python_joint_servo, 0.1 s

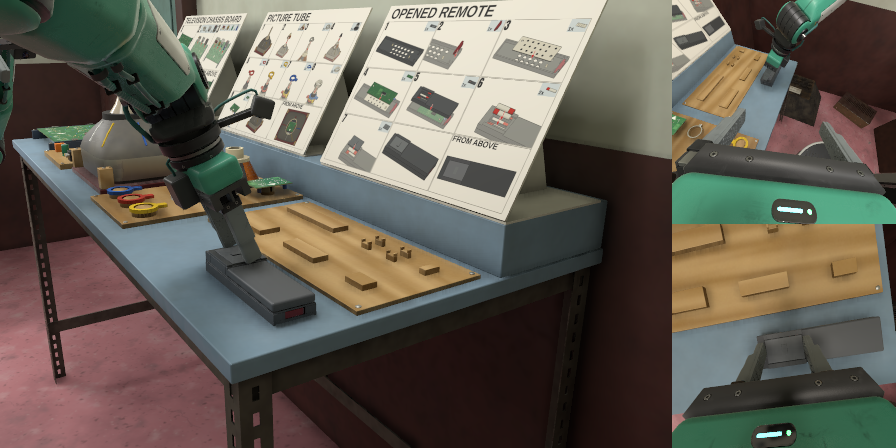R joints 90 46 -108 112 -118 65 67, 593 -197 44, 36 4 -93, 13 -99 1, 55. L joints 33 35 -21 144 -107 84 1, 412 82 242, 29 -76 -58, -94 -33 -4, 110. Torso joints 555. Camera 397 -886 292, 41 86 -30, 90 -43 0
right.servo_j([1.566, 0.801, -1.879, 1.963, -2.059, 1.130, 1.173])
right.gripper.move(0.055)
left.servo_j([0.580, 0.616, -0.367, 2.511, -1.860, 1.466, 0.020])
left.gripper.move(0.110)
torso.move(0.555)

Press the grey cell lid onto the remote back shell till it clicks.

right.servo_j([1.572, 0.801, -1.875, 1.965, -2.053, 1.138, 1.171])
right.gripper.move(0.045)
left.servo_j([0.580, 0.616, -0.367, 2.512, -1.860, 1.466, 0.020])
